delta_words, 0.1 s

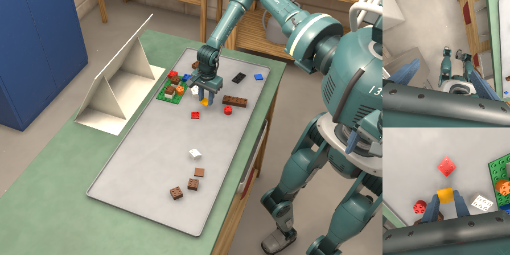R 54 1034 1085, 0 100 0, -83 0 55, 31. L 394 685 509, 0 100 0, -56 0 83, 110. Base. Camera 1089, 0 74 67, 100 0 0

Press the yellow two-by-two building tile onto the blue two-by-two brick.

R left 21 up 8 away 46 ccw 4 close 30 L right 0 B500500500
